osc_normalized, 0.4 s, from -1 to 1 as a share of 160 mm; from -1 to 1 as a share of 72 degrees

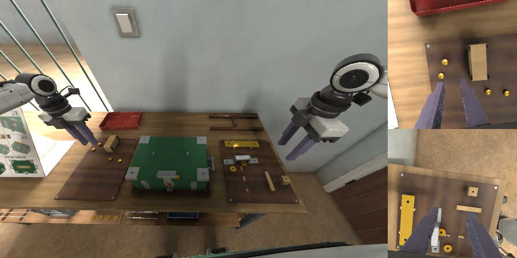R 375 -350 952, 0 0 -100, -99 13 0, 52. L 542 403 881, -1 -1 -100, -7 -100 1, 28. Base. Head -6 46. Camera 150 -8 1317, 69 -7 -72, -10 -99 0

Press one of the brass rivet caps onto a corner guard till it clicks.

[0.000, 0.000, 0.000, 0.000, 0.000, 0.000, 0.19, 0.063, 0.143, -0.158, 0.000, 0.000, 0.000, 0.56, 0.000, 0.000, 0.000, 0.000, 0.000]
